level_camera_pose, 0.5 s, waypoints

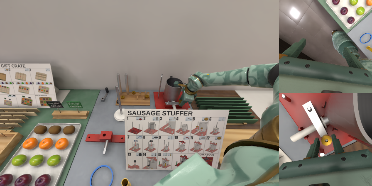R 275 553 494, -10 98 18, 23 -16 96, 35. L -511 282 -79, 0 100 1, 87 0 49, 110. Base. Camera 625, 0 69 72, 100 0 0
R569638373490598518523484596035 L372571230500600501587500549110 B500500500

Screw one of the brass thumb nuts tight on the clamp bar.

R569638373490598518593503537021
